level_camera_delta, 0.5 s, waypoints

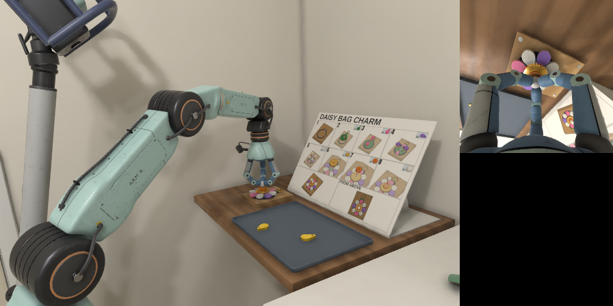R 85 336 1000, 1 100 0, 94 -1 33, 11, tips 0 -14 132, 11 6 132, -13 7 132. Base. Camera 390, -2 22 98, 100 7 0

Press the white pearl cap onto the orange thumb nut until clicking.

R500503499500500500489t500503498i498499499m505496496 B500500500
